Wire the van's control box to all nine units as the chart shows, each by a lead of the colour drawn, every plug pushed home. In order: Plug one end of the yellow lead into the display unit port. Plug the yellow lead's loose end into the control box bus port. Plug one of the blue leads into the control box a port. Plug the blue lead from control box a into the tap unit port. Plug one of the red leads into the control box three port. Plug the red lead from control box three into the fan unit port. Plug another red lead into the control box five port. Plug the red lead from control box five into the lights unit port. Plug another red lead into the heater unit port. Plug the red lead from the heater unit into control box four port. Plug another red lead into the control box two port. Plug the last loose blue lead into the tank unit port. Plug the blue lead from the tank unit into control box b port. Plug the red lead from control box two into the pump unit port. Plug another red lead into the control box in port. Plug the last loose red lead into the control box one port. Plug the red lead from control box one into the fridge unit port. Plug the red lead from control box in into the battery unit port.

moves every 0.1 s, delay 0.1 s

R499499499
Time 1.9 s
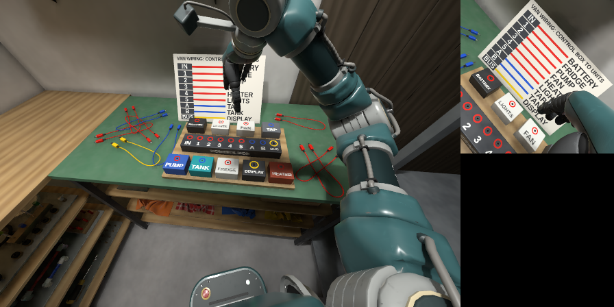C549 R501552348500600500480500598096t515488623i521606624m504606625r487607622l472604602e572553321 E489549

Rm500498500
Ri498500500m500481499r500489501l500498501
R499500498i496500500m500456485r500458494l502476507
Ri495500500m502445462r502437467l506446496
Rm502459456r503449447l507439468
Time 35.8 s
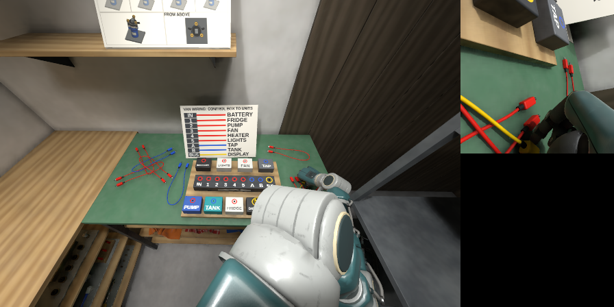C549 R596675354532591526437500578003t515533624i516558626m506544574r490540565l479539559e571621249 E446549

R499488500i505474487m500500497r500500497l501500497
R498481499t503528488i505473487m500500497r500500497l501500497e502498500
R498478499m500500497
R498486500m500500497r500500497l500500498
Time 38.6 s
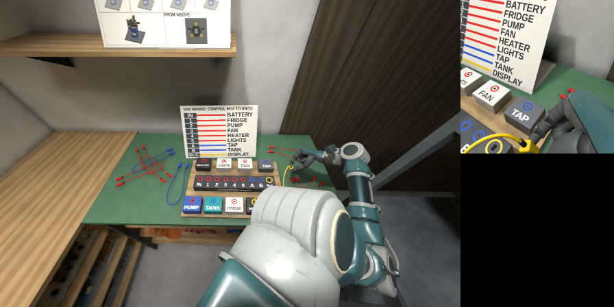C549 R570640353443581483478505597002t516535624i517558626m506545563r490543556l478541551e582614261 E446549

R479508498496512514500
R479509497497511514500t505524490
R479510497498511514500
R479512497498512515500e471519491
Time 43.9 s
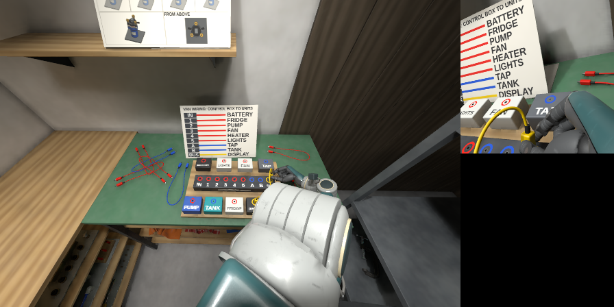C549 R552659350415553504503497600000t524542622i515563626m506545563r490543556l478541551e556631252 E446549

R498494499495503503500t495521490i505471487
Rt497522491i505473488
hold
R499500499t499522490
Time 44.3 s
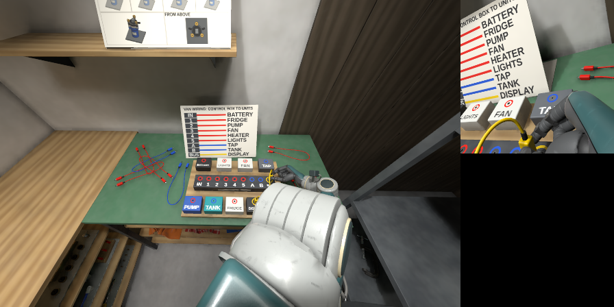C549 R551656350413550504506504600000t521537623i516560626m506545562r490543556l478541551e557630251 E446549

Rt500524490i505474489
Rt500523490
Rt499518493i504478492
R499499500t498515494i503481493
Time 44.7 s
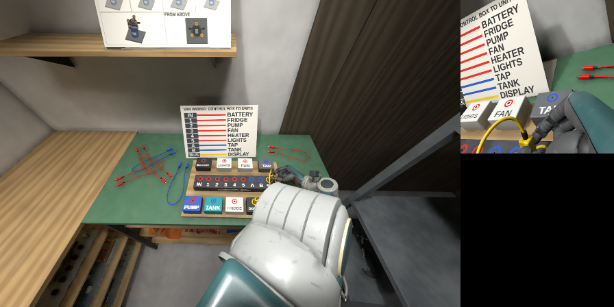C549 R551656350413550504506504600000t522538623i515560626m506545562r490543556l478541551e556630251 E446549

Rt499513495i503484494
Rt499511496i503485495
Rt499510497i502487496
Rt499510497
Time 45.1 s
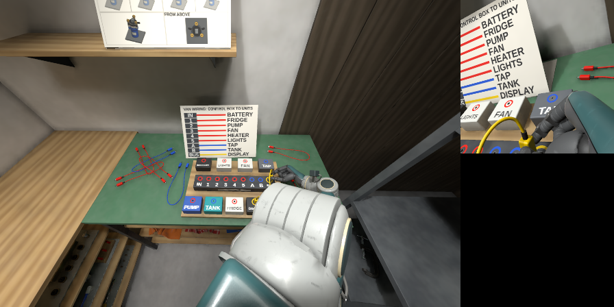C549 R551656350413550504506504600001t522537623i516560626m506545562r490543556l478541551e557630251 E446549

Rt499510497i501488496
Rt499509497i501489497
Ri501490497
R499499500503499499500t501517493i503484494m500500501r500500501
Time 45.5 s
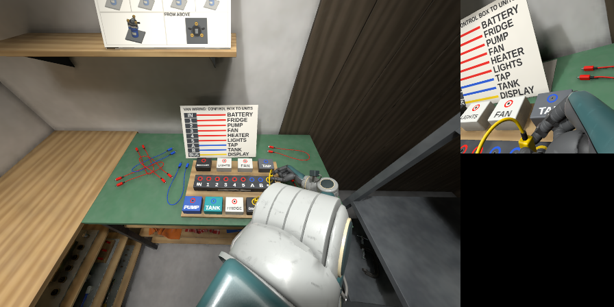C549 R551656350413550504506504600002t522536624i515560626m506545562r490543556l478541551e557630251 E446549

R499498500508497497500t502524489i504476490
R499499500512495496500t502525489
R499499501513495496500i501474489r500501500
R499499501513495496500t502523490i493470485m500500499
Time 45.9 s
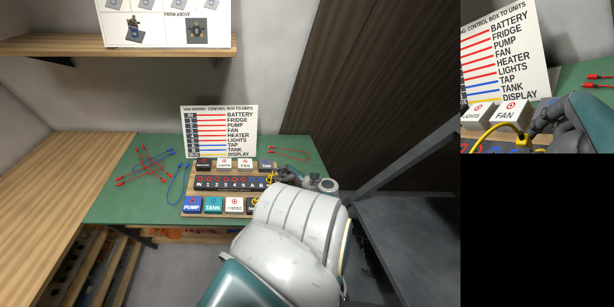C549 R551656350415552505502493600000t523537623i528560627m506545563r490543557l478541551e556631251 E446549

R499499501513494496500t507525488
R499499500510496497500t507524488i501473488r500500499
R499499500505498498500t502524489i504478491
Rt496522490
